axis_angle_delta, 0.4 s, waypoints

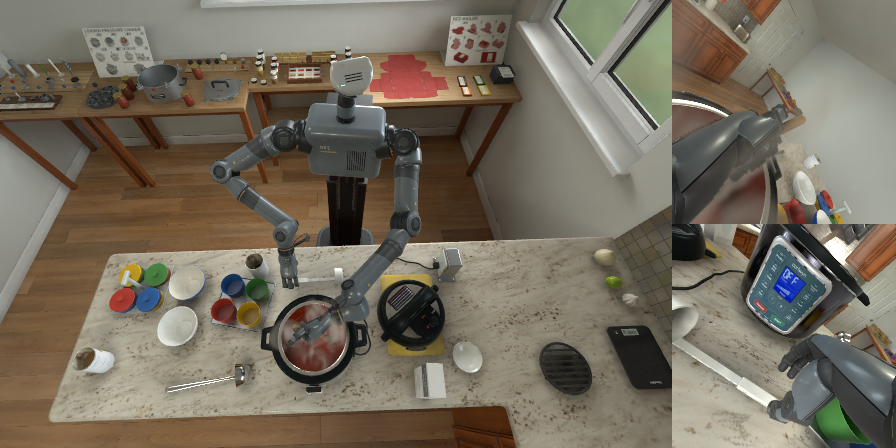R 485 -170 65, 2 0 -100, 99 17 2, 44, tips 16 16 123, 26 77 124, 6 77 125, -15 77 121. L 717 -115 289, -18 -98 -11, -98 17 12, 0, tips 57 -99 77, 25 -46 56, 6 -44 53, -14 -42 47. Base. Camera 922 71 1272, -51 -7 -86, -11 99 -1

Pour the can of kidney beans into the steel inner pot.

right position: 0.0 0.0 0.0; gripper: 4.3; thumb: 0.0 0.0 0.0; index: 0.0 0.0 0.0; middle: 0.0 0.0 0.0; ring: 0.0 0.0 0.0
left position: 1.3 -0.5 0.0; rotation: -0.05 -0.86 0.51 3.0; index: 0.0 -0.1 -0.1; middle: 0.0 -0.2 0.0; ring: 0.0 -0.2 -0.1
base: 0.0 0.0 0.0
